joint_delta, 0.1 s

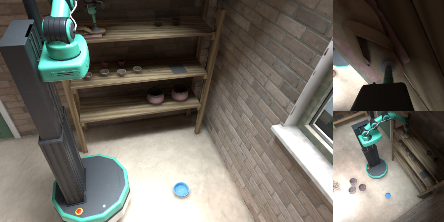R joints -78 58 -1 63 -3 53 -72, 197 593 1163, 6 11 -99, 47 87 13, 40. Torso joints 980. Camera 227 -1022 1847, 23 71 -67, 96 -26 5

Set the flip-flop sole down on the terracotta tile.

R500493503509499493501500
